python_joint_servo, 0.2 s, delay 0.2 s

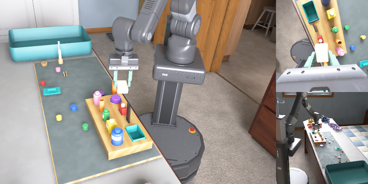R joints 27 38 101 0 41 -41, 408 -255 881, 0 -1 -100, 24 -97 1, 43. Torso joints 457. Base. Camera 1246 -162 1400, -83 -3 -55, -8 99 8
arm.servo_j([0.477, 0.657, 1.760, -0.008, 0.721, -0.715])
arm.gripper.move(0.043)
torso.move(0.457)
base.move(0.000, 0.000, 0.000)

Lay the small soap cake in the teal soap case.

arm.servo_j([0.309, 0.705, 1.577, -0.002, 0.858, -0.683])
arm.gripper.move(0.038)
